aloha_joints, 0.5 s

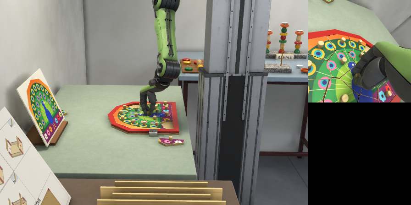R joints -47 19 89 -76 158, -58 -356 813, -1 1 -100, -85 -53 0, 5, tips 14 35 124, 24 55 125, 6 55 125, -11 42 57. Torso joints 935. Base. Camera 1473 -542 1404, -93 13 -34, 13 99 1
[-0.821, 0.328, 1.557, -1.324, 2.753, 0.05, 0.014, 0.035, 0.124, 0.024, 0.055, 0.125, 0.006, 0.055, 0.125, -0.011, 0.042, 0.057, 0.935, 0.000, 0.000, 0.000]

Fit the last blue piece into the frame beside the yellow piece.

[-0.855, 0.341, 1.626, -1.359, 2.761, 0.27, 0.014, 0.023, 0.124, 0.024, 0.070, 0.126, 0.006, 0.069, 0.125, -0.011, 0.041, 0.061, 0.935, 0.000, 0.000, 0.000]
